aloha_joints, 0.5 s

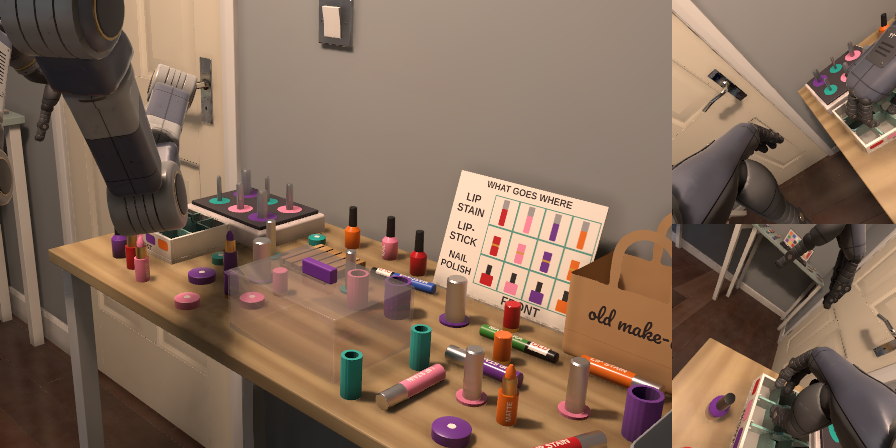R joints -32 35 -16 71 31 -71 -35, 418 204 104, 2 4 -100, 16 99 5, 21, tips 15 29 124, 23 65 125, 6 65 125, -10 40 65, -22 40 58. L joints 28 17 18 119 22 -107 -35, 382 379 192, 0 0 -100, -100 0 0, 96, tips 15 12 123, 21 -106 124, 4 -106 125, -13 -107 122, -28 -104 102. Torso joints 648. Base. Camera -341 -1016 539, 68 65 -33, 70 -72 2
[0.494, 0.289, 0.317, 2.079, 0.383, -1.865, -0.615, 1.00, 0.015, 0.012, 0.123, 0.021, -0.106, 0.124, 0.004, -0.106, 0.125, -0.013, -0.107, 0.122, -0.028, -0.104, 0.102, -0.550, 0.616, -0.283, 1.233, 0.539, -1.238, -0.603, 0.22, 0.015, 0.029, 0.124, 0.023, 0.065, 0.125, 0.006, 0.065, 0.125, -0.010, 0.040, 0.065, -0.022, 0.040, 0.058, 0.648, 0.000, 0.000, 0.000]

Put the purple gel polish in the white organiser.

[0.493, 0.290, 0.316, 2.076, 0.382, -1.863, -0.614, 1.00, 0.015, 0.012, 0.123, 0.021, -0.106, 0.124, 0.004, -0.106, 0.125, -0.013, -0.107, 0.122, -0.028, -0.104, 0.102, -0.619, 0.482, -0.324, 1.519, 0.312, -1.342, -0.244, 0.23, 0.015, 0.028, 0.124, 0.023, 0.065, 0.125, 0.006, 0.066, 0.125, -0.010, 0.041, 0.066, -0.021, 0.040, 0.060, 0.648, 0.000, 0.000, 0.000]
